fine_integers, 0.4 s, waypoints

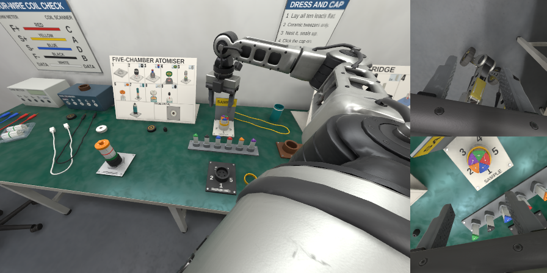R 402 -435 146, 1 0 -100, -97 -25 -1, 69. L 333 331 211, -1 0 -100, 42 -91 0, 57. Base. Head -44 44. Camera 99 -58 440, 52 -50 -70, -70 -72 0
40170,-43501,14557,-24786,19191,-41,6944,33320,33123,21133,-30650,-6834,108,5744,0,0,0,-7698,7692

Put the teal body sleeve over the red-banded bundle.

40344,-43341,14553,-24800,19195,-37,6944,33173,33258,21135,-30662,-6842,96,5744,1,5,-163,-7672,7688
